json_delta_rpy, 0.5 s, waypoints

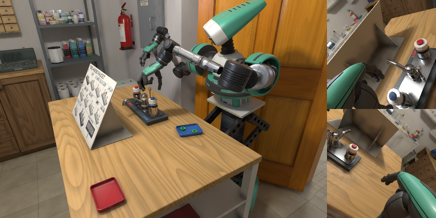R 302 -453 200, 0 0 -100, 100 0 0, 96, tips 15 -12 123, 24 105 124, 6 106 125, -10 40 66, -21 39 60. L 486 -79 175, 0 0 -100, -87 49 0, 62, tips 15 -8 124, 24 -84 125, 6 -86 125, -10 -40 67, -21 -39 60. Base. Camera 904 801 519, -43 -79 -43, -87 49 -3

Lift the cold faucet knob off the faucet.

{"right": {"position": {"x": -0.1, "y": -0.2, "z": -0.2}, "thumb": {"thumb_x": -0.1, "thumb_y": 0.3, "thumb_z": 0.1}, "index": {"index_x": 0.1, "index_y": 0.0, "index_z": 0.0}, "middle": {"middle_x": -0.6, "middle_y": 0.0, "middle_z": 0.0}, "ring": {"ring_x": 0.0, "ring_y": 0.0, "ring_z": -0.1}, "little": {"little_x": 0.2, "little_y": 0.1, "little_z": 0.0}}, "left": {"position": {"x": -1.3, "y": 3.2, "z": -19.6}, "rotation": {"roll": -0.2, "pitch": 0.1, "yaw": -10.6}, "grip": 0.60, "thumb": {"thumb_x": 0.1, "thumb_y": -2.7, "thumb_z": -0.1}, "index": {"index_x": -0.1, "index_y": 1.5, "index_z": 0.0}, "middle": {"middle_x": 0.0, "middle_y": 2.6, "middle_z": 0.0}, "ring": {"ring_x": 0.0, "ring_y": 0.1, "ring_z": -1.0}, "little": {"little_x": 0.0, "little_y": 1.0, "little_z": 0.0}}, "base": {"forward": 0.1, "left": -0.2, "turn_left": 0.0}}
